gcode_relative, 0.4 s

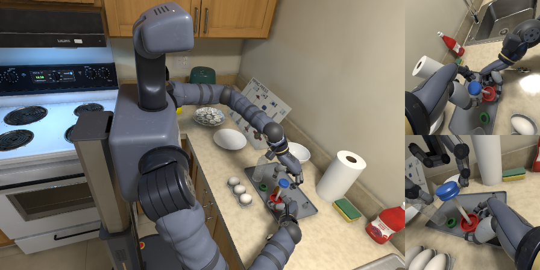R 544 -51 960, -12 82 -56, 99 15 0, 31, tips 16 15 124, 16 77 125, 6 45 63, -10 43 56, -22 42 51. L 541 -46 1077, -1 0 -100, -78 63 0, 50, tips 15 -14 124, 24 -79 125, 7 -79 126, -10 -41 65, -21 -40 59. Base. Camera 50 -524 1719, 21 77 -61, 98 -20 9

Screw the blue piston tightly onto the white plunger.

T1 G91 G1 X0.0 Y0.0 Z0.0 A0.0 B0.0 C0.0 S15.9
T2 G91 G1 X0.1 Y-1.1 Z0.0 A-0.2 B-0.2 C42.9 S44.1
T2 M100 (thumb) -0.1 -4.9 0.0
T2 M100 (index) -1.0 5.1 0.0
T2 M100 (middle) -1.0 6.7 0.1
T2 M100 (ring) 0.0 1.0 0.6
T2 M100 (little) -0.4 1.1 0.8
